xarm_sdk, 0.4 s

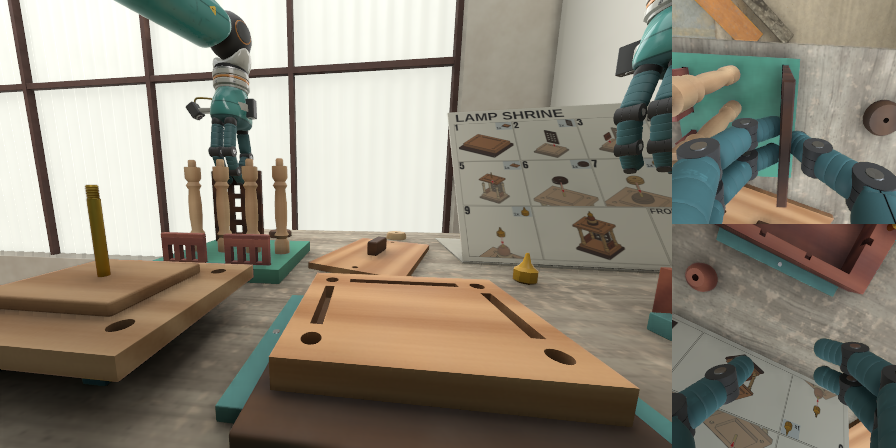R 400 -404 151, 0 0 -100, -22 98 0, 45, tips 0 -32 145, 12 30 146, -12 30 146. L 657 108 142, 0 1 -100, 97 -26 0, 1, tips 0 10 145, 12 -8 146, -12 -8 146. Base. Camera 183 -13 116, 98 -14 -14, -14 -99 0
right.set_servo_cartesian([399.6, -404.0, 151.4, 179.9, -0.1, -167.2])
right.set_gripper_position(301)
right.move_thumb(0.0, -31.6, 145.3)
right.move_index(11.5, 30.1, 146.4)
right.move_middle(-11.5, 30.1, 146.4)
left.set_servo_cartesian([656.9, 108.0, 142.5, 180.0, -0.4, 75.1])
left.set_gripper_position(8)
left.move_thumb(0.0, 9.9, 144.5)
left.move_index(11.5, -8.4, 146.3)
left.move_middle(-11.5, -8.4, 146.2)
base.move(0.0, 0.0, 0.0)

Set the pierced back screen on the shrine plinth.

right.set_servo_cartesian([399.5, -404.1, 151.4, 179.9, -0.1, -167.2])
right.set_gripper_position(304)
right.move_thumb(0.0, -31.9, 145.4)
right.move_index(11.5, 30.4, 146.4)
right.move_middle(-11.5, 30.4, 146.4)
left.set_servo_cartesian([647.5, 86.1, 189.9, 180.2, -0.3, 75.1])
left.set_gripper_position(0)
left.move_thumb(0.0, -17.9, 127.3)
left.move_index(11.5, 14.4, 134.4)
left.move_middle(-11.5, 14.4, 134.4)
